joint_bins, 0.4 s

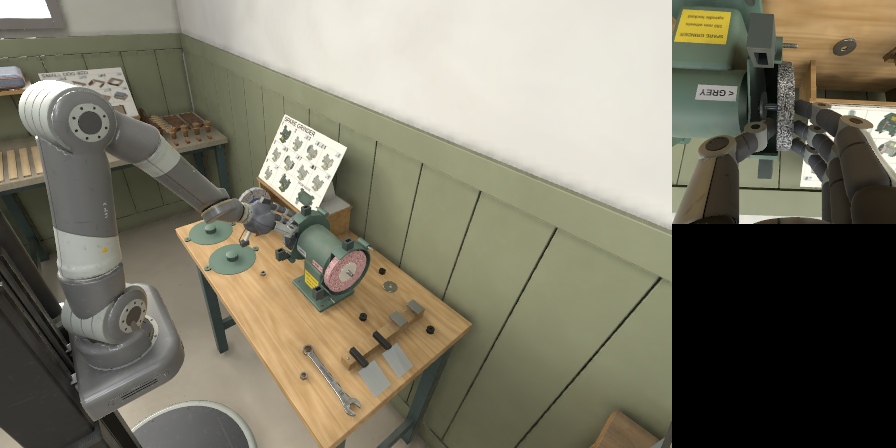R joints -39 6 -15 140 -142 30 55, 588 143 214, 82 1 -57, -1 100 0, 19, tips 0 -22 175, 30 20 178, 0 21 178, -30 21 179. Torso joints 760. Base. Camera 125 -645 882, 52 62 -58, 79 -61 5

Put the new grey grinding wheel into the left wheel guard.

116 108 135 136 183 142 80 43 128 126 128 128 129 129 128 129 128 128 129 128 128 128 128 128
